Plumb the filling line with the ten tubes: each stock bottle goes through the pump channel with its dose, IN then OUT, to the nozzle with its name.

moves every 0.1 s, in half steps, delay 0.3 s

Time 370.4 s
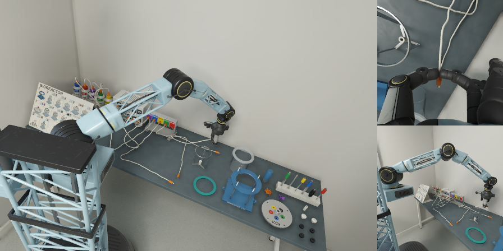C538 R586766560492599510498489599000t500487658i530615665m500508659r470614666e511636498

R395496479517456517500i500499501m500493497
R395496466519456519500t500505497m500492496
R397498462521456519500r500502498
R397506462523458517500t500506497i500499501m500491495
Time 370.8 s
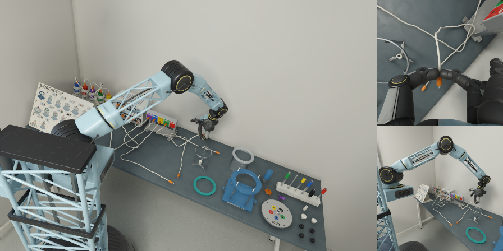C538 R564762562478596514468479592000t500487658i530616664m500508659r470617664e509625493

R397508462525458516500t500507496i500499501m500490494
R401506488527458516500i500498501m500489494r500503498
R409500525529458516500t500508495i500499500m500488493
R418504556529460516500i500499500
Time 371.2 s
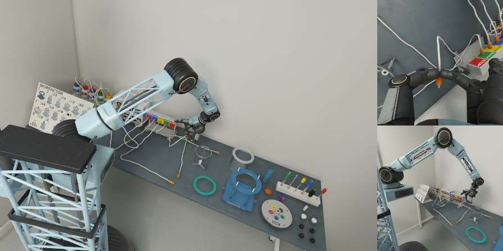C538 R542762554462591518444462574000t500487658i530615665m500508660r470615665e512618481

R428512568529464514500t500509495i500499501m500487492r500501499e525558514
R447530563522474511500i500498501m500486492
R467546556513486508500t500510494i500498502m500486491r500499501
R481546546507494505500i500498501m500485491r500497502
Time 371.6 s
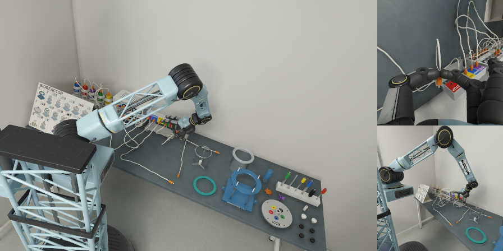C538 R523762556449583521431446548000t500487658i530613666m500508660r470617664e518622475

R490534540t500511494i500497502m500484490r500496503
R496516527t500511493i500495503m500483489r500496503
Ri500492505r500493505
R500500500i500492505r500492505
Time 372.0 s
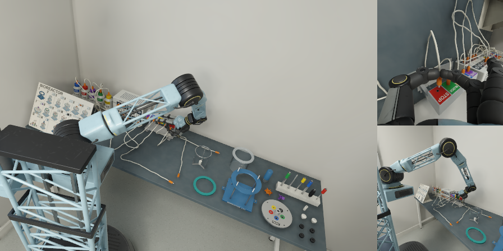C538 R513769569440577522429436528000t500487658i530612667m500508660r470618663e521636481

Ri500492505
Ri500494503m500483490r500495503
R504496501498498500500t500509495m500486492r500494503
R508492501492496503500t500508495i500497501m500488493r500494503
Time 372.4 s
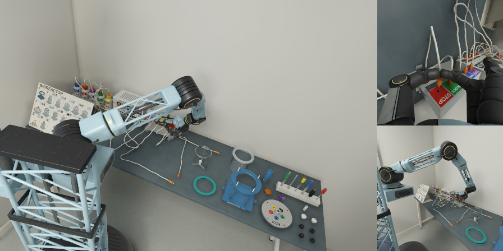C538 R513773574439576523429435528000t500488658i530605671m500508660r470611668e521639484

R512488502488496504500t500507496i500497501m500489494r500495503
R512488502487494504500i500497501m500490494r500495503
R509494503490496502500t500506497m500491495r500495502
R501504508494498501500t500507496m500490494r500498501
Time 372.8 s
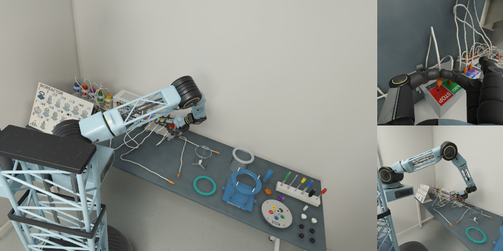C538 R513772574438576521429435528000t500487658i530598675m500508660r470602673e520639485

R498506511t500506496m500491495r500499500
R496508513m500492495r500498501
R498506511t500505497r500498501
R498506511r500498501
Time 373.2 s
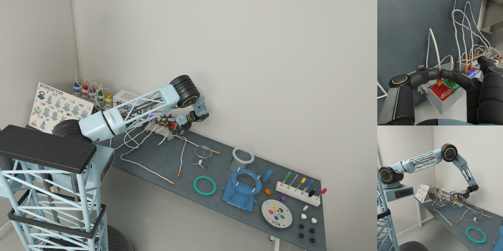C538 R515771574437576514430436531000t500487659i530595676m500508660r470596676e519641489

R501500508506502497500m500492496
R505494505511502494500r500499500
R507490503512502496500t500506497m500491495
R505494507i500501500m500492496r500501499
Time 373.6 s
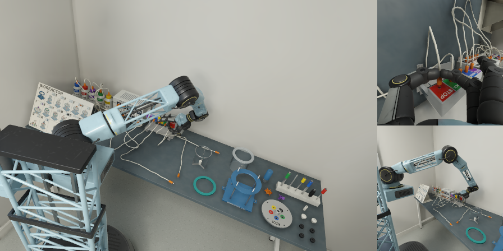C538 R515772577436576513430436531000t500487659i530595676m500508660r470595676e518643492

Rt500505497i500505498m500493496r500506497
Rt500506496i500508496m500492495r500508496
Ri500508496m500491495r500509496
Rt500507496i500506496r500507497
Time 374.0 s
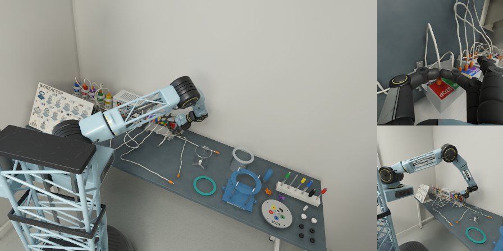C538 R515772577438577518429436528000t500487659i530595676m500508661r470594676e519642489

Rt500507495i500504498m500490494r500504498
R504496512t500508495i500505497m500489493r500504497
R505496517i500506497m500488493r500505497
R506496523t500509494i500505497m500488492r500505496
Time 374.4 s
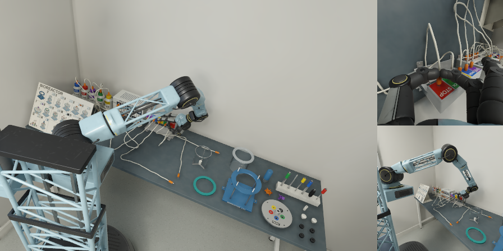C538 R515772577438576518429436528000t500487659i530603672m500508661r470604672e519642489

R508498527m500487492r500504497
R510496527t500510493m500486491
R509494521
R513488518504502497500t500511493m500484490
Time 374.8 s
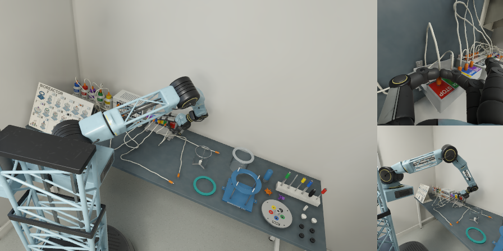C538 R515772578438576518429436528000t500487659i530610669m500508661r470609669e519643490

R517484517
R515486518t500512492i500499500m500483489r500499501
R509492519t500514491m500482487
R507494519t500515490i500499501m500481486r500498501
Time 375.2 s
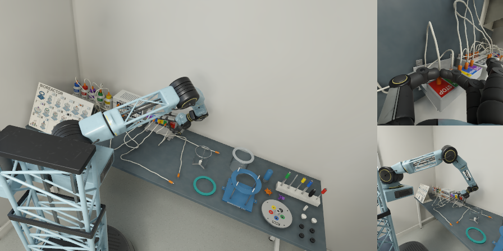C538 R516772579438576518429436528000t500487660i530611668m500508661r470611667e519643490

hold
Ri500499501m500479485r500498501
Rt500516489i500498501r500499501
Ri500498501m500478484r500499501
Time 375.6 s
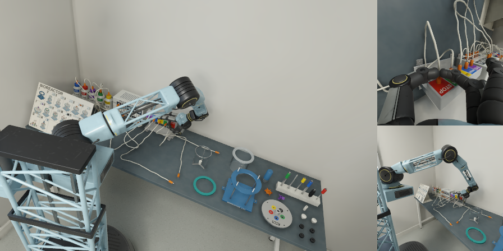C538 R516771579438577518429436528000t500486660i530610668m500508662r470610668e519643490

R506496513t500513491i500501499m500482487r500501499
R500498502502500500500t500504494i500509494m500495493r500509494
R500498498t500496497i500514490m500507497r500515489
R499498496t500494498i500513490m500510499r500514489
Rt500493499i500509492m500511500r500509493
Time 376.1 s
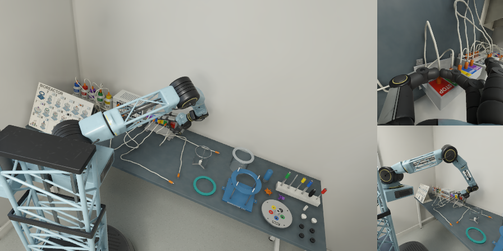C538 R516771579438577518429436528000t500487660i530609669m500508662r470609669e519643490

Ri500505496m500506501
Rt500498500
hold
R500498498
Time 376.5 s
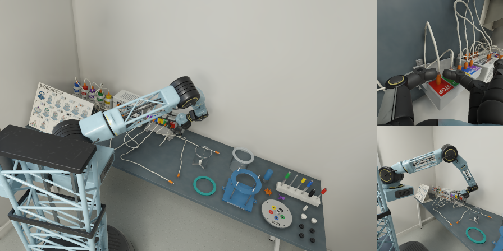C538 R516771579438576518429436527013t500481658i530623658m500517660r470625657e519642489

R507488493498500500500
R518472487
R536458482495504497500
R547450476491510495500
